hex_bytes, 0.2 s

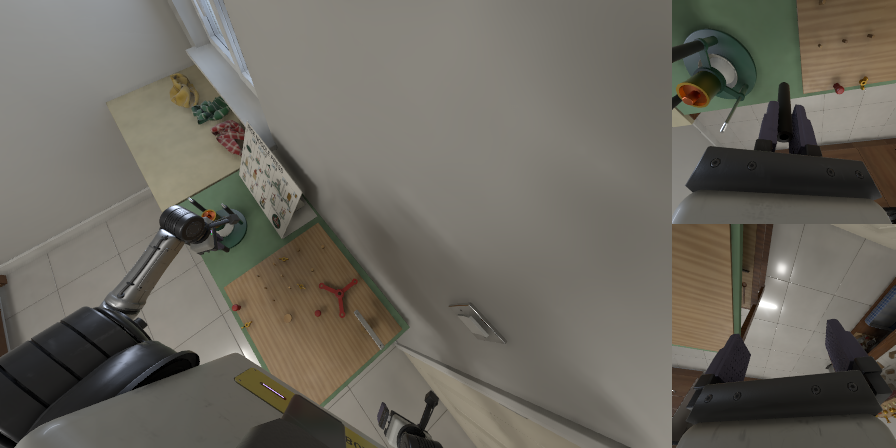R 172 758 -269, 0 100 0, 89 0 -46, 94. L -392 704 216, 0 100 -1, 29 -1 -96, 16. Base. Head 27 68. Camera 961, 0 93 38, 100 0 0

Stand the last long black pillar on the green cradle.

80080080080080080000067667A726800800800E67800800800800800
